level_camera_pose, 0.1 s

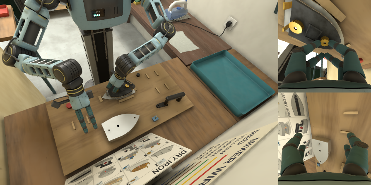R -151 573 224, 19 90 -39, -46 43 78, 112, tips 19 -64 131, 19 64 131, -19 64 131, -19 -64 131. L -60 637 441, -26 96 13, -46 0 -89, 17, tips 19 17 130, 19 -17 131, -19 -7 128, -19 7 127. Base. Camera 1507, 11 83 54, 99 -13 0
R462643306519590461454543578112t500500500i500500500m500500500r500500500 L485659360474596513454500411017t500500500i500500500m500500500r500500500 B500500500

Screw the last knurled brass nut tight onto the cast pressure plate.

R462643306519590461454543578111 L487659362487596526410500457003t500491497i500513495m500502499r500497499
